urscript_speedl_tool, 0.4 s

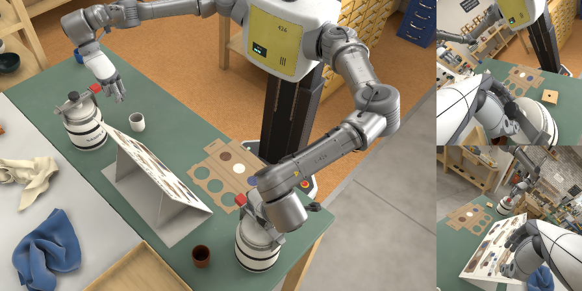R -334 862 926, 1 100 0, 63 -1 -78, 35, tips 14 26 134, 25 77 136, 7 76 136, -11 43 71. L 122 945 528, 1 100 -1, 38 -1 -92, 47, tips 13 -19 134, 25 -82 136, 6 -83 136, -11 -43 69. Base. Camera 2046, 0 77 64, 100 0 0

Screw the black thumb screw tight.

speedl(in_tool([0.001, 0.002, 0.000, 0.00, 0.00, 0.00]), a=5) # right
rq_move(170) # right
set_thumb([0.000, 0.000, 0.000]) # right
set_index([0.000, 0.000, 0.000]) # right
set_middle([0.000, 0.000, 0.000]) # right
set_ring([0.000, 0.000, 0.000]) # right
speedl(in_tool([0.003, 0.003, -0.001, 0.00, -0.01, -2.00]), a=5) # left
rq_move(140) # left
set_thumb([0.000, 0.000, 0.000]) # left
set_index([0.000, 0.000, 0.000]) # left
set_middle([0.000, 0.000, 0.000]) # left
set_ring([0.000, 0.000, 0.000]) # left
set_base([0.000, 0.000, 0.000])
